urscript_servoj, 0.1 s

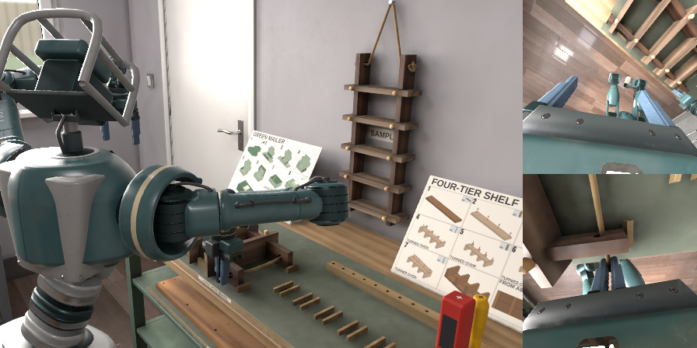R joints 91 51 -107 133 -99 77 101, 308 -164 46, -3 3 -100, -31 -95 -1, 6. L joints 149 46 -125 98 -52 97 -138, 408 254 356, 0 0 -100, 0 -100 0, 110. Torso joints 350. Base. Camera -585 -759 643, 84 45 -28, 47 -88 0
servoj([1.5799, 0.8866, -1.8657, 2.3165, -1.7265, 1.3353, 1.7610]) # right
rq_move(240) # right
servoj([2.5937, 0.8048, -2.1731, 1.7088, -0.9012, 1.6988, -2.4061]) # left
rq_move(0) # left
set_torso([0.350])
set_base([0.000, 0.000, 0.0000])

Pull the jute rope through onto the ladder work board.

servoj([1.5803, 0.9663, -1.8741, 2.3516, -1.7064, 1.3239, 1.5907]) # right
rq_move(254) # right
